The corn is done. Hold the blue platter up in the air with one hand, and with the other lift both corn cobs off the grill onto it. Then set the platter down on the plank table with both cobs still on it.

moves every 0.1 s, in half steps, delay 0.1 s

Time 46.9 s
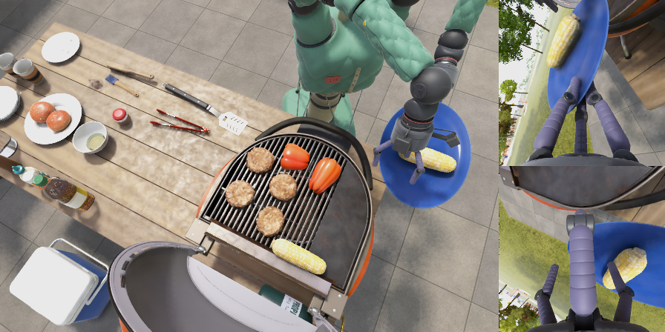C568 R577697323496590457473541587102e540638428 L623715379465528411424547545012e654627485

R377518430477544493500
R377518430477544493500
R378518431477542493500
R378518431477542493500
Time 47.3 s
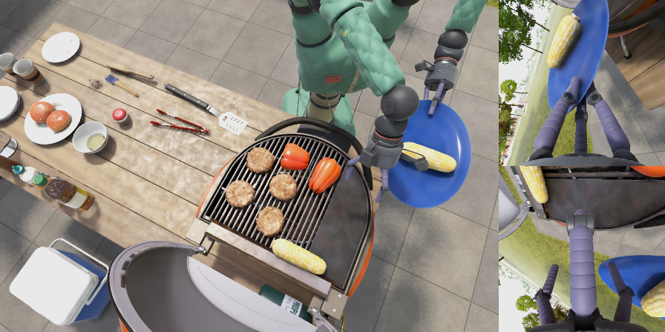C568 R558700312488584448496552585102e534642425 L623715379465528411424547545012e654627485

R377518432478542492500
R377518432478544492500
R378522434479542493500
R382528433481536495500
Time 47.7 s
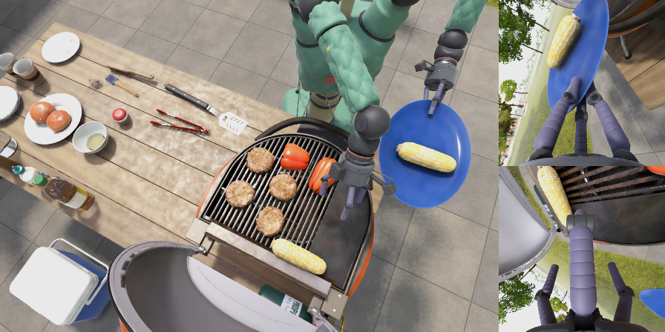C568 R539704301479579442518561577102e529649420 L623715379465528411424547545012e654627485

R387538436485528497500
R397548442
R411550453494508499500
R430542464
